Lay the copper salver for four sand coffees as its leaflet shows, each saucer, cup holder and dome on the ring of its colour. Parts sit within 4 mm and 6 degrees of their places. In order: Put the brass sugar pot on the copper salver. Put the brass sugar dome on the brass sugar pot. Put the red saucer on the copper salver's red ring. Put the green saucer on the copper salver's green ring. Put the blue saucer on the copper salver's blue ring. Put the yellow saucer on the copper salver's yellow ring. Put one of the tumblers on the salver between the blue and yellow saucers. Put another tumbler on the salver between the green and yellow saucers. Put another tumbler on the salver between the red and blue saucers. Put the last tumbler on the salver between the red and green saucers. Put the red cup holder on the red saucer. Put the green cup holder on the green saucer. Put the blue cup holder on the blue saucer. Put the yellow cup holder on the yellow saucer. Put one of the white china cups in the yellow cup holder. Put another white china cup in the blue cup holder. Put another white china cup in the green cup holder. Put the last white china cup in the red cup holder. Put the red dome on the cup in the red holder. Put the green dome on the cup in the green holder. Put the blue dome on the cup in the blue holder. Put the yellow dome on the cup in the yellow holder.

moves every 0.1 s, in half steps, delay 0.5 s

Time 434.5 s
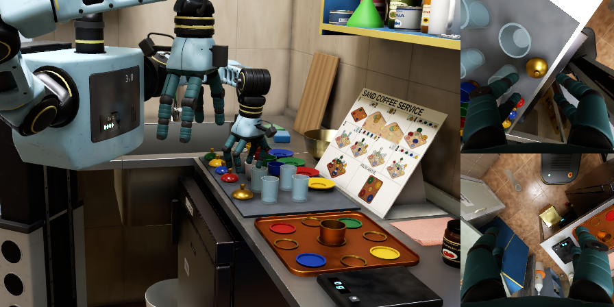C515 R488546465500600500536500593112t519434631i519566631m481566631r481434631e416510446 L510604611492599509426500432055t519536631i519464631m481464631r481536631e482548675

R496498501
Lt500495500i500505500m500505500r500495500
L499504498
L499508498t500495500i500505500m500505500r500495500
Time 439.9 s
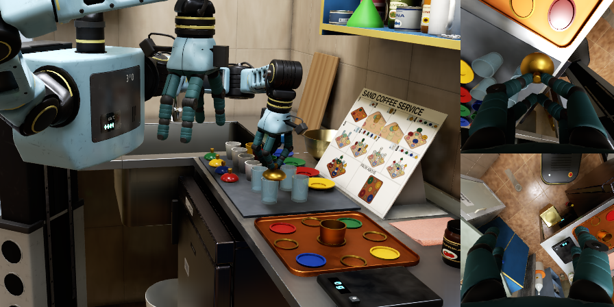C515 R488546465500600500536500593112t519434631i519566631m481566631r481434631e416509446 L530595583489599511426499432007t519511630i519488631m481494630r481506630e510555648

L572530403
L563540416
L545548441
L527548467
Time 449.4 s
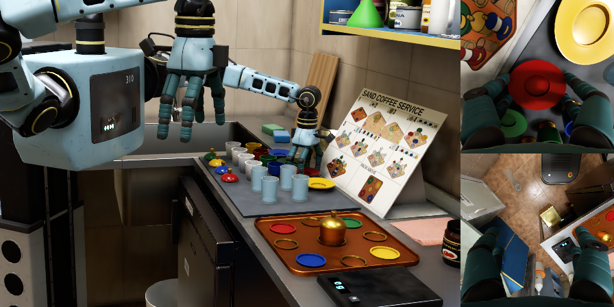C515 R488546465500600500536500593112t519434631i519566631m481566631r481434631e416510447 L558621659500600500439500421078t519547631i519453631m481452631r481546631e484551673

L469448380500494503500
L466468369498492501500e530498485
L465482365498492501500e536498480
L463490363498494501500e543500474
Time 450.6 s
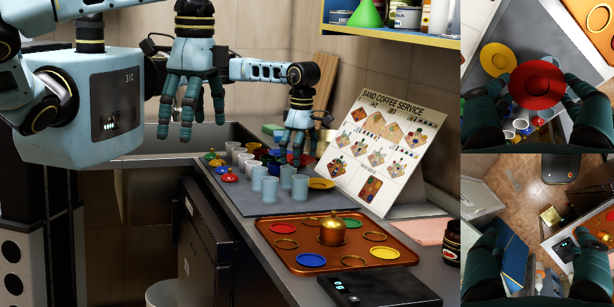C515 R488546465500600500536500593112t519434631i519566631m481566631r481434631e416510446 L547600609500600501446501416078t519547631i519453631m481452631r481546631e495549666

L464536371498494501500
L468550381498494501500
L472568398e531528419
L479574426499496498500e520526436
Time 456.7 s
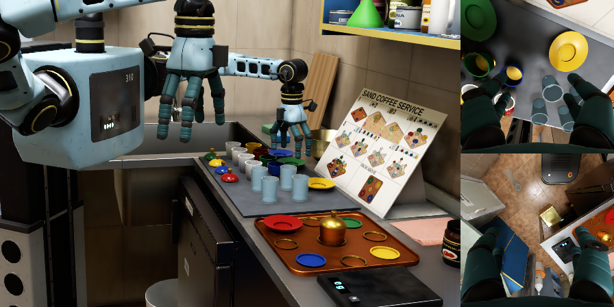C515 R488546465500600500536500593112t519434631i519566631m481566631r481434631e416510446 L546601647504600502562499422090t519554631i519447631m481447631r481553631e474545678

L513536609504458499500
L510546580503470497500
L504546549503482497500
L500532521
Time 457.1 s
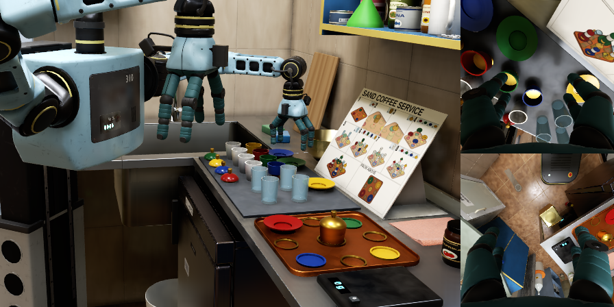C515 R488546465500600500536500593112t519434631i519566631m481566631r481434631e416510446 L549602669503600504582500443090t519554631i519447631m481447631r481553631e471546679

L500514506502496499500
hold
L499500498
hold
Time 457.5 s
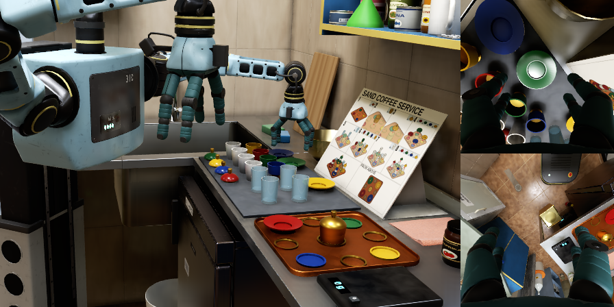C515 R488546465500600500536500593112t519434631i519566631m481566631r481434631e416510446 L551609684502600506592500460090t519554631i519447631m481447631r481553631e473546678

hold
hold
hold
L496496495
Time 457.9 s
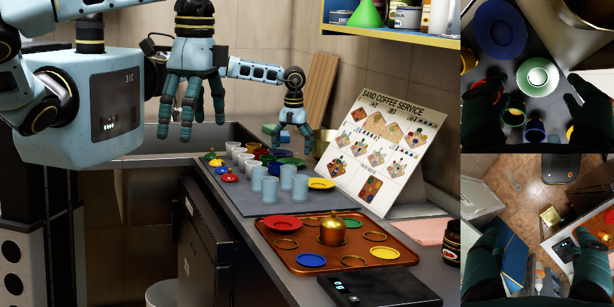C515 R488546465500600500536500593112t519434631i519566631m481566631r481434631e416510446 L551611685503600506593500462090t519554631i519447631m481447631r481553631e474546678

hold
hold
L497498497
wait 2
L499520498t499501501i500498500m500499500r500502500
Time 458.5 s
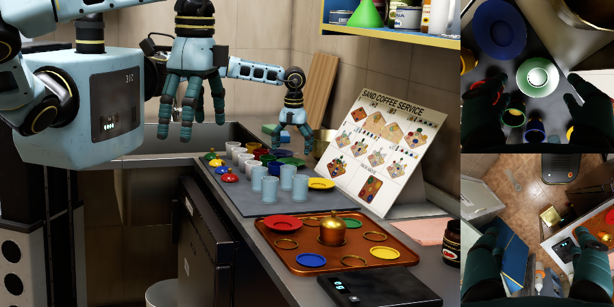C515 R488546465500600500536500593112t519434631i519566631m481566631r481434631e416510446 L551611685503600506593500462090t519554631i519447631m481447631r481553631e474546678

L499542498
L499556498
L499554498m500499500
L499540498
L497522497
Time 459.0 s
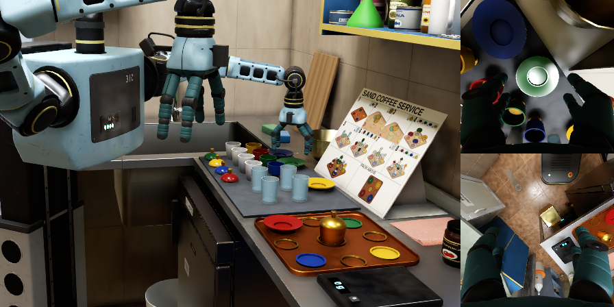C515 R488546465500600500536500593112t519434631i519566631m481566631r481434631e416510446 L551612685503600506593500462091t519554631i519447631m481447631r481553631e474546678

L496508498
hold
hold
hold
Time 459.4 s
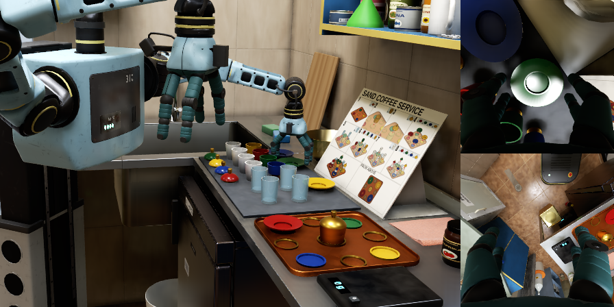C515 R488546465500600500536500593112t519434631i519566631m481566631r481434631e416510446 L552621685502600506593500462093t518555632i519445631m481446631r481555631e476547677

Lt500496500i500505500m500504500r500496500
L499498498
Lm500504500r500496500
Lt500496500i500505500m500504500r500496500
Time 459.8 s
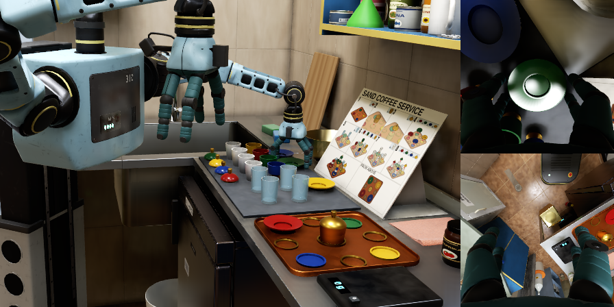C515 R488546465500600500536500593112t519434631i519566631m481566631r481434631e416510446 L551623685503600506593500462093t518555632i519445631m481446631r481555631e476548677

Li500505500m500504500r500496500
Lt500496500i500505500m500504500r500496500
Lt500501500i500499500m500504500r500501500
Li500499500m500504500r500501500
Lt500499500i500502500m500501500r500498500
Lt500495500i500508500m500506500r500492500
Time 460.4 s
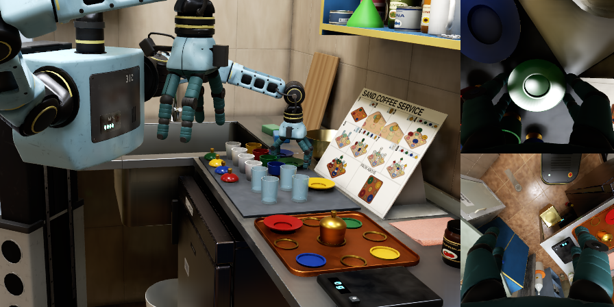C515 R488546465500600500536500593112t519434631i519566631m481566631r481434631e416510446 L551623685503600506593500462083t518549632i519450631m481450631r481550631e476548677

Lt500491500i500514500m500512500r500486500
Lt500490500i500516500m500515500r500485500
L497494500
L497482497
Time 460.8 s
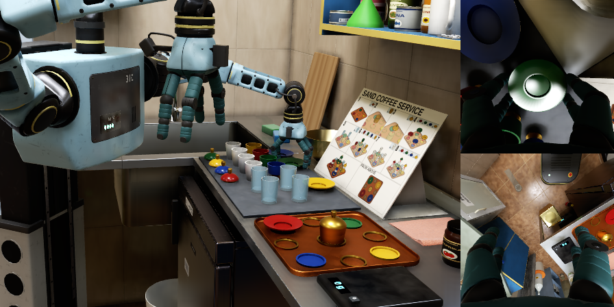C515 R488546465500600500536500593112t519434631i519566631m481566631r481434631e416510446 L551623685503600506593500462083t518550631i519450631m481453631r481550631e476548677

L499464493
L502440475
L505422454500502500500
L512418424
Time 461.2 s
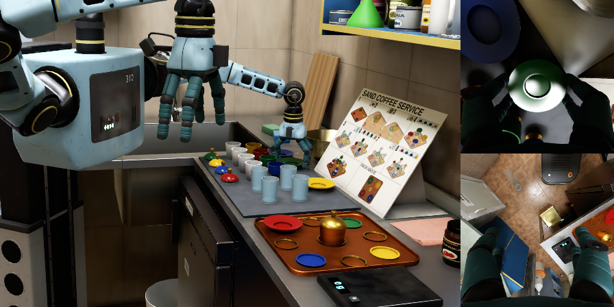C515 R488546465500600500536500593112t519434631i519566631m481566631r481434631e416510446 L551623685503600506593500462079t518547631i519452631m481455631r481548631e476548677

L517428399
L521444383500502500500
L524460373500504500500
L523474369
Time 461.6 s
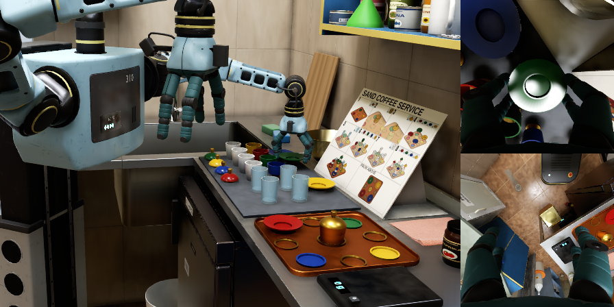C515 R488546465500600500536500593112t519434631i519566631m481566631r481434631e416510446 L552614681503600506592500462079t518547631i519452631m481455631r481548631e475547678

L523482366498504501500
L523490366e567508459
L524494364498504501500e569506455
L524496364e568506448
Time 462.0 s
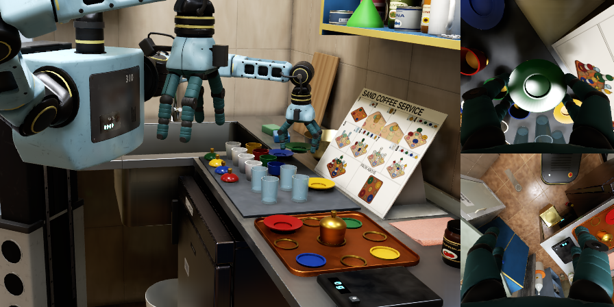C515 R488546465500600500536500593112t519434631i519566631m481566631r481434631e416510447 L556604663503600507592500461079t518547631i519452631m481455631r481548631e479547676

L524496367500504500500e572506439
L524496367
L524498367499504498500
L523502366
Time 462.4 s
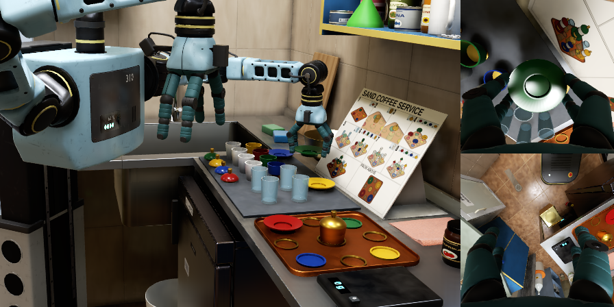C515 R488546465500600500536500593112t519434631i519566631m481566631r481434631e416509446 L561602640503600506591500459079t518547631i519452631m481455631r481548631e490549670

L523504366499504498500
L524508367
L524514367
L524526370499502498500
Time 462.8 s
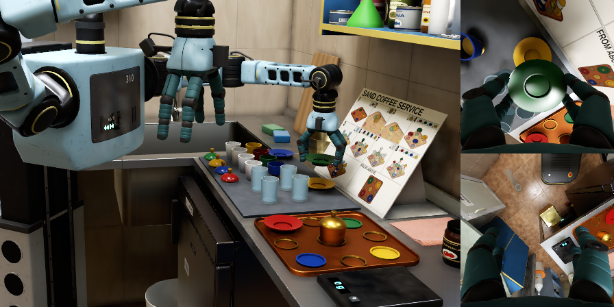C515 R488546465500600500536500593112t519434631i519566631m481566631r481434631e416510447 L566602617502600507590501457079t518547631i519452631m481455631r481548631e502550659

L521538375499504498500
L519554390
L515566409
L509568440
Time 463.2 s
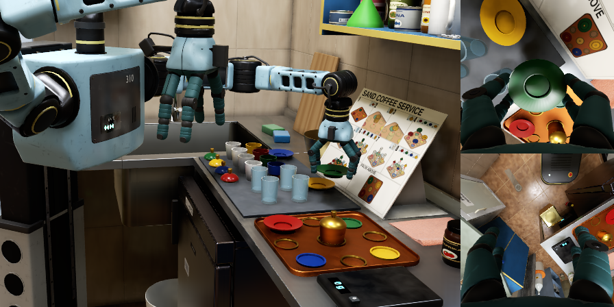C515 R488546465500600500536500593112t519434631i519566631m481566631r481434631e416510446 L571604594502600507590501456079t519547631i519452631m481455631r481548631e513551643

L504558468
L499538490
hold
hold
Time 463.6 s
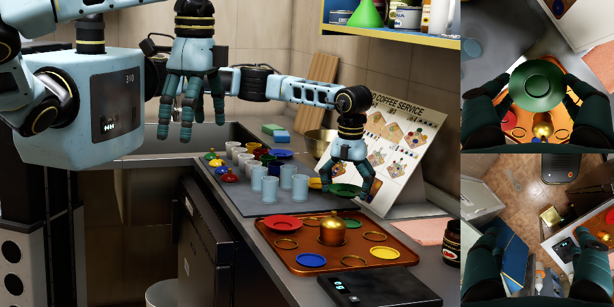C515 R488546465500600500536500593112t519434631i519566631m481566631r481434631e416510446 L574612574502600506589501454079t519547631i519452631m481455631r481548631e518555624

hold
hold
hold
L498498501
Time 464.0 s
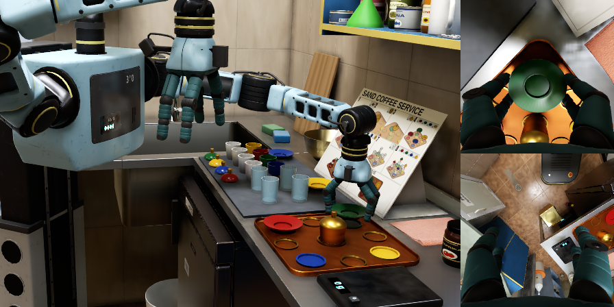C515 R488546465500600500536500593112t519434631i519566631m481566631r481434631e416510446 L575620570503600506589501454079t519547631i519452631m481455631r481548631e518558619

L498504501500500497500
L498514501502500493500
L497520503
L497520503
L498512501
L498506501
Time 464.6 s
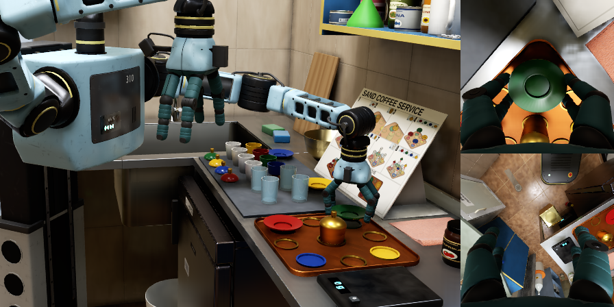C515 R488546465500600500536500593112t519434631i519566631m481566631r481434631e416510446 L575620570503600506589500454079t519547631i519452631m481455631r481548631e518558620

hold
hold
hold
hold
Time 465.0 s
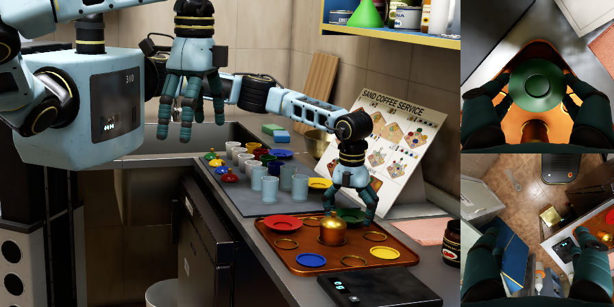C515 R488546465500600500536500593112t519434631i519566631m481566631r481434631e416510446 L575623570506600507589498454078t519547631i519452631m481455631r481548631e518559620

hold
L498498504
hold
L498498504
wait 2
Lt500496500i500508500m500507500r500493500
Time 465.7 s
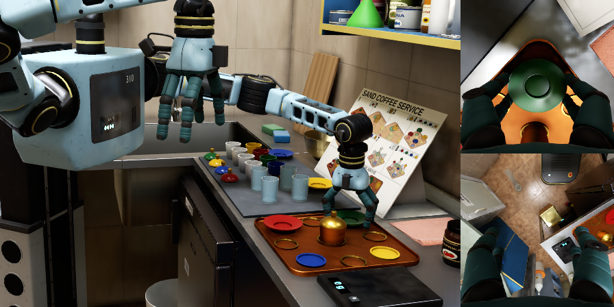C515 R488546465500600500536500593112t519434631i519566631m481566631r481434631e416510446 L575624570506600507589498454078t519547631i519452631m481455631r481548631e518560620

Lt500501500i500499500m500499500r500499500
Lt500502500i500498500m500498500r500502500
Lt500504500i500496500m500496500r500504500
Lt500505500i500495500m500493500r500505500
Li500496500
Lt500502500m500496500r500502500
hold
L497490503
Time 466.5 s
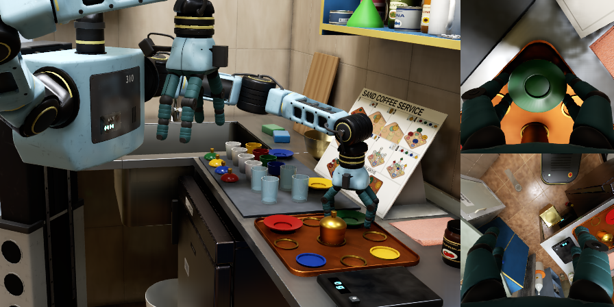C515 R488546465500600500536500593112t519434631i519566631m481566631r481434631e416510446 L576624571506600507589498454083t519550631i519450631m481452631r481550631e518560620

L497476505i500497500
L494452515
L490428532500496500500i500499500
L485416560498492501500
L480418585497490503500i500501500
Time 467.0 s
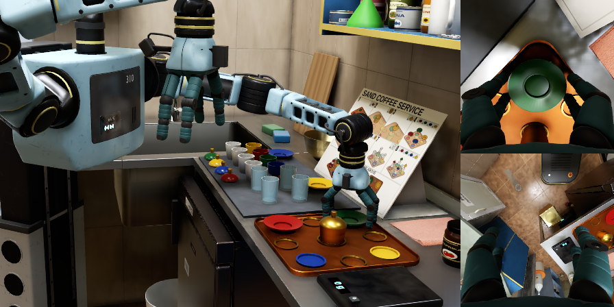C515 R488546465500600500536500593112t519434631i519566631m481566631r481434631e416510446 L576624571506600507589498454089t519553631i519448631m481447631r481553631e518559620

L477432609497488503500
L473448623497486503500
L470462629498484504500
L469474634497482505500
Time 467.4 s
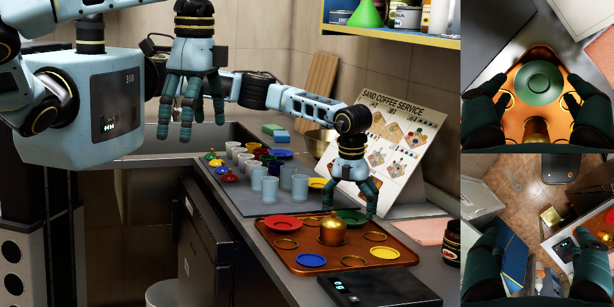C515 R488546465500600500536500593112t519434631i519566631m481566631r481434631e416510446 L575615574506600507589498455091t519553631i519446631m481447631r481553631e517555627

L467484635497482505500
L468492636495482504500
L468496636497484503500
L468498636497484503500
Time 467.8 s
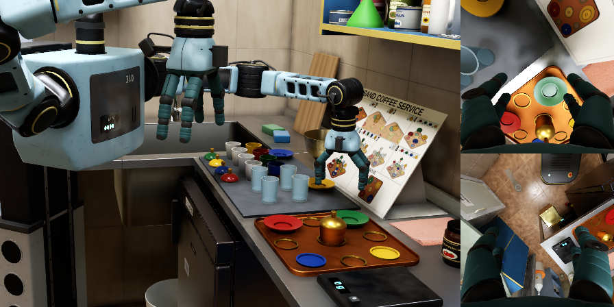C515 R488546465500600500536500593112t519434631i519566631m481566631r481434631e416510446 L571604592506600505592497462091t519553631i519447631m481447631r481553631e512552644

L468500636497484503500
L469500634497482503500
L470500635497482503500
L469500634497484503500
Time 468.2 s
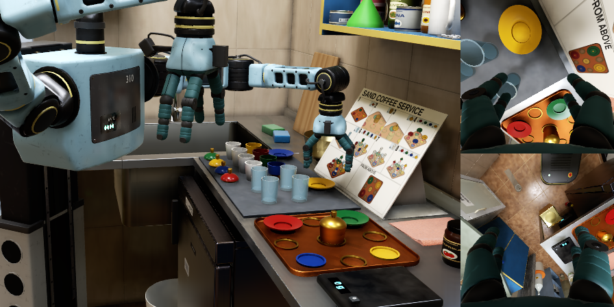C515 R488546465500600500536500593112t519434631i519566631m481566631r481434631e416510446 L566601614503600503596498472091t519553631i519447631m481447631r481553631e501551660

L469500634497484503500
L469498634496484501500
L469498634496482501500
L469498634496482501500
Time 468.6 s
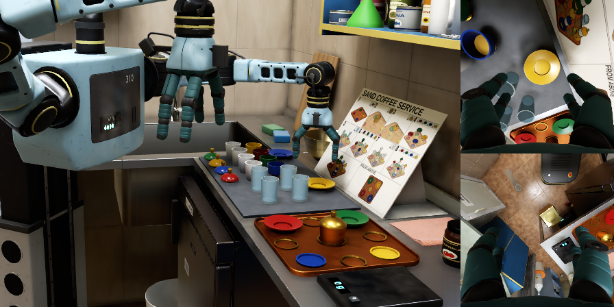C515 R488546465500600500536500593112t519434631i519566631m481566631r481434631e416510446 L561602637502600501598498481091t519553631i519447631m481447631r481553631e489549671

L469500634498484501500
L469500634498484501500
L469502631498484501500
L469504631497482500500
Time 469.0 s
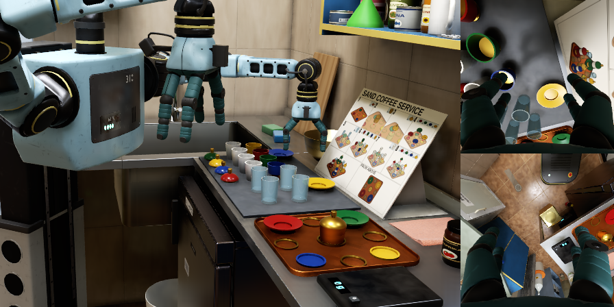C515 R488546465500600500536500593112t519434631i519566631m481566631r481434631e416510446 L556602661501600498600499491091t519553631i519447631m481447631r481553631e478547676

L471514627497484500500
L471528618497484500500
L476538596500488500500
L483544564502492499500
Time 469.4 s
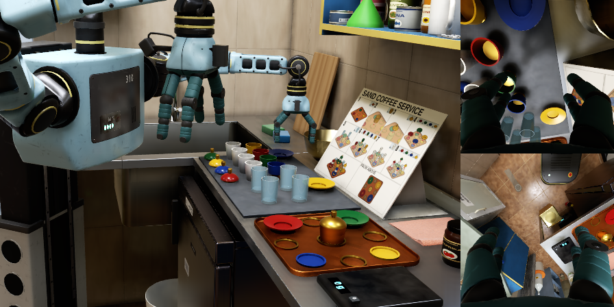C515 R488546465500600500536500593112t519434631i519566631m481566631r481434631e416510447 L550602684500600495600500501091t519553631i519447631m481447631r481553631e474546678

L491538533
L495522512
hold
hold
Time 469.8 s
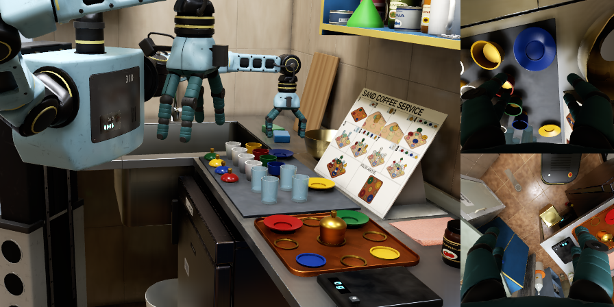C515 R488546465500600500536500593112t519434631i519566631m481566631r481434631e416510446 L546605705501600492599500511091t519553631i519447631m481447631r481553631e476547677

hold
hold
hold
L499498496
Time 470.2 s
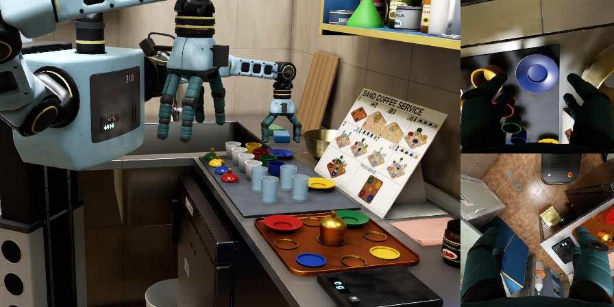C515 R488546465500600500536500593112t519434631i519566631m481566631r481434631e416510446 L544611712501600493599500513091t519553631i519447631m481447631r481553631e478548677

hold
hold
hold
L497520497t500501500i500499500m500498500r500501500
L497540497
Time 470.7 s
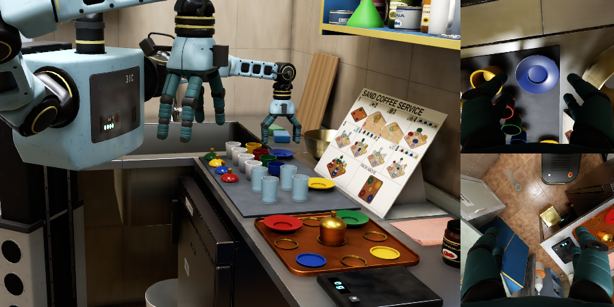C515 R488546465500600500536500593112t519434631i519566631m481566631r481434631e416510447 L544611711501600493599500513091t519553631i519447631m481447631r481553631e478548677

L497554497t500501500m500499500
L497552500i500499500r500501500
L497538500
L497522497500500500500
L496508498
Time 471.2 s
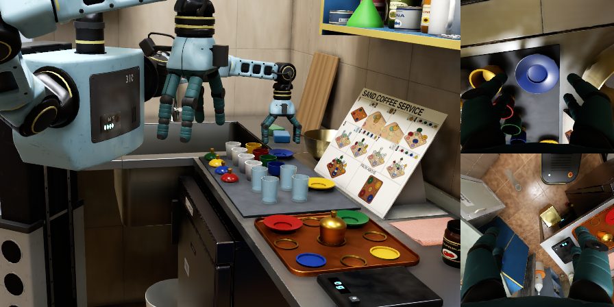C515 R488546465500600500536500593112t519434631i519566631m481566631r481434631e416510447 L544613711501600493599500513091t519554631i519446631m481446631r481554631e478548677

hold
hold
hold
L499498498t500495500i500505500m500504500r500494500
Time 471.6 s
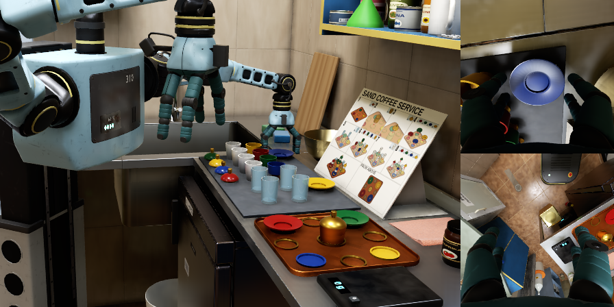C515 R488546465500600500536500593112t519434631i519566631m481566631r481434631e416510446 L544622711501600493599500513093t519554631i519445631m481445631r481554631e480550676

hold
Lt500495500i500505500m500504500r500494500
Lt500495500i500505500m500504500r500494500
Lt500495500i500505500m500504500r500494500
Lt500495500i500501500m500504500r500499500
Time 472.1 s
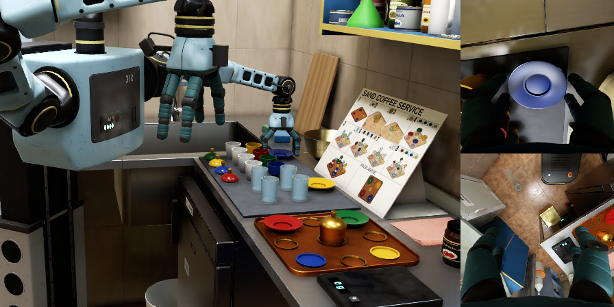C515 R488546465500600500536500593112t519434631i519566631m481566631r481434631e416510447 L544622711501600493599500513093t519554631i519445631m481446631r481554631e480550676

Lt500501500m500505500
Lt500498500i500505500m500503500r500495500
Lt500494501i500512501m500508501r500488501
Lt500489500i500516500m500513500r500483500
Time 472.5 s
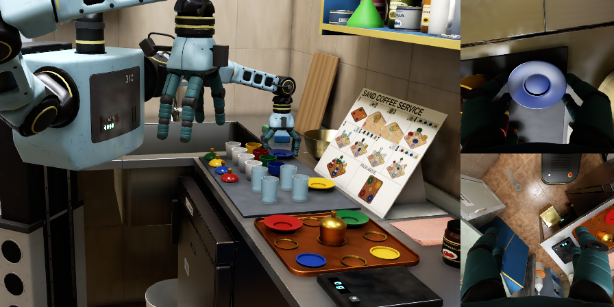C515 R488546465500600500536500593112t519434631i519566631m481566631r481434631e416510447 L544623711501600493599500513081t519548631i519450631m481450631r481548631e480550676

L497488497i500516501m500514500r500483500
L496472495r500484500
L497448484
L496424464500502500500
L498414436500506500500
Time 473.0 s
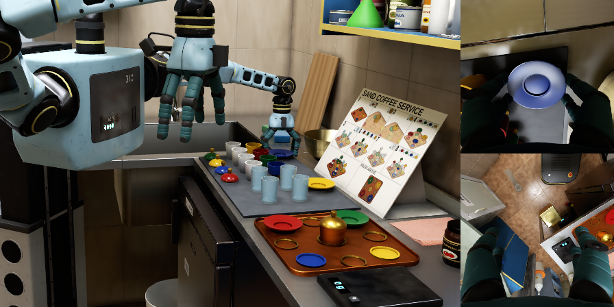C515 R488546465500600500536500593112t519434631i519566631m481566631r481434631e416510446 L544623711501600493599500513079t519546631i519451631m481452631r481547631e480550676

L497416406500510500500
L497430385500510500500
L497448372498512501500
L497464364498512501500
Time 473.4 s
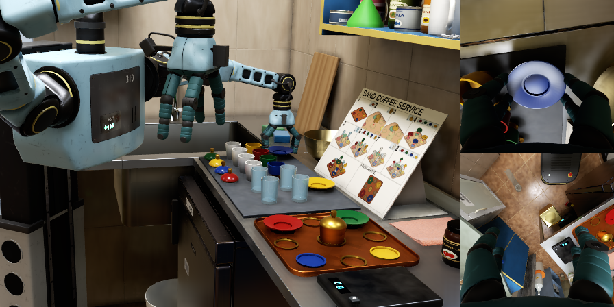C515 R488546465500600500536500593112t519434631i519566631m481566631r481434631e416510446 L544617709501600493599500513078t519545631i519451631m481453631r481546631e477547677

L496476359497514500500
L497484356497514500500e503506500
L497490356496512501500
L497496356497512503500
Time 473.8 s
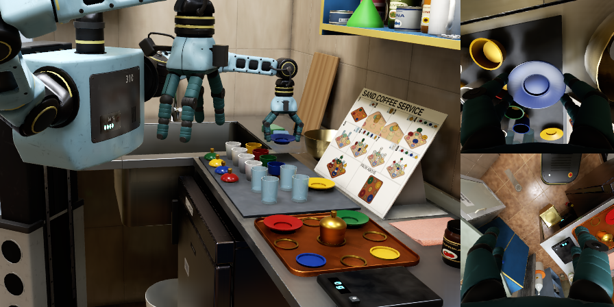C515 R488546465500600500536500593112t519434631i519566631m481566631r481434631e416510447 L544604694501600494600499508078t519545631i519451631m481453631r481546631e469543680

L497498356497514503500
L497498356498514501500
L497498356497514500500
L497498356497512500500
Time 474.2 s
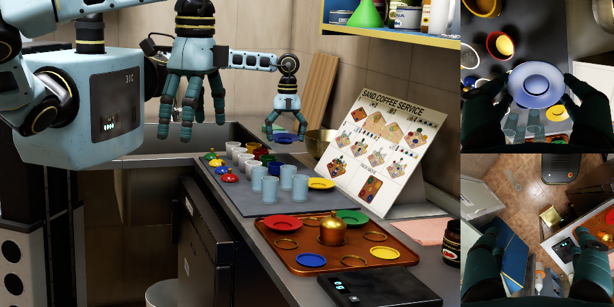C515 R488546465500600500536500593112t519434631i519566631m481566631r481434631e416510447 L545600670501600494600499500078t519545631i519451631m481453631r481546631e468543680

L497500356497512500500
L497500356498514501500
L497500356498514501500
L498498358498514501500e581522444
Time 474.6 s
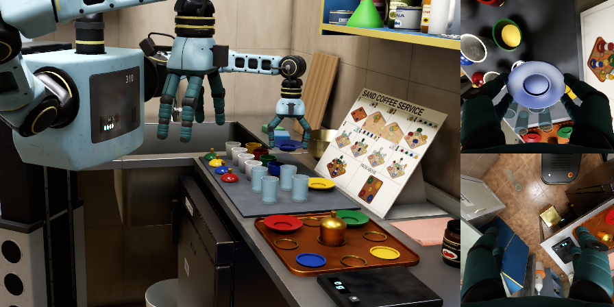C515 R488546465500600500536500593112t519434631i519566631m481566631r481434631e416510447 L545600646500600494600500493078t519545631i519451631m481453631r481546631e475545678

L498498358499512498500
L496498359499512498500
L496498359499512498500
L496498359497514500500
